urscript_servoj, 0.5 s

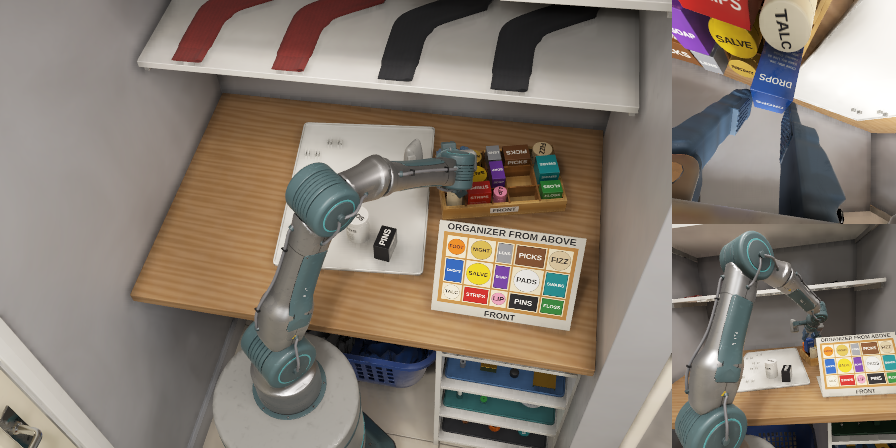R joints 36 18 105 65 44 -98, 618 -233 137, 72 25 -64, -32 95 1, 39. Torso joints 12. Base. Camera -626 -467 1526, 56 25 -79, 29 -95 -9
servoj([0.6264, 0.3210, 1.8279, 1.1270, 0.7662, -1.7184])
rq_move(144)
set_torso([0.012])
set_base([0.000, 0.000, 0.0000])

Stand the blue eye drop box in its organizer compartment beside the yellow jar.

servoj([0.6273, 0.3296, 1.8339, 1.1438, 0.7523, -1.7392])
rq_move(154)
set_base([0.000, 0.000, -0.0001])
